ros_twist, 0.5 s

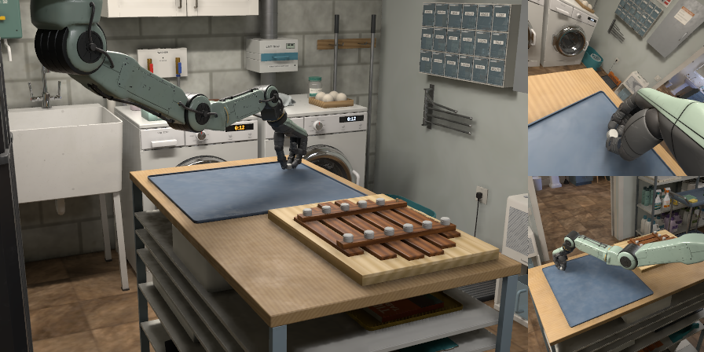R 749 488 30, 0 0 -100, 91 42 0, 13, tips 20 39 148, 31 72 150, 8 71 150, -13 49 75. Base. Camera 27 -1492 568, 30 92 -27, 95 -31 0

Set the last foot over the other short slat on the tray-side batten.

twist: {linear: {x: 0.028, y: -0.134, z: 0.123}, angular: {x: 0.00, y: 0.00, z: 0.00}}
gripper: {position: 0.000}
thumb: {thumb_x: 0.000, thumb_y: 0.000, thumb_z: 0.000}
index: {index_x: 0.000, index_y: 0.000, index_z: 0.000}
middle: {middle_x: 0.000, middle_y: 0.000, middle_z: 0.000}
ring: {ring_x: 0.000, ring_y: 0.003, ring_z: -0.011}
cmd_vel: {linear: {x: 0.000, y: 0.000}, angular: {z: 0.000}}
